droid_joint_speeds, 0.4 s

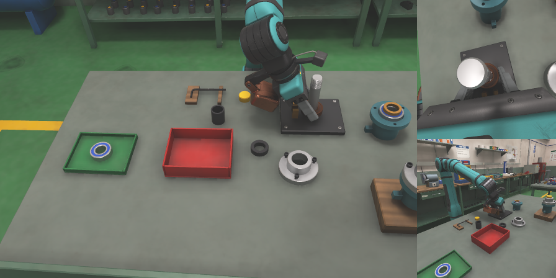R joints -4 -15 124 34 74 79, 476 148 37, -4 54 -84, 100 6 -1, 51. Camera 1178 55 662, -67 -16 -73, -16 98 -7

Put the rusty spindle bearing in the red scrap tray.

[0.00, -0.02, -0.06, -0.01, 0.07, 0.04, 0.62]
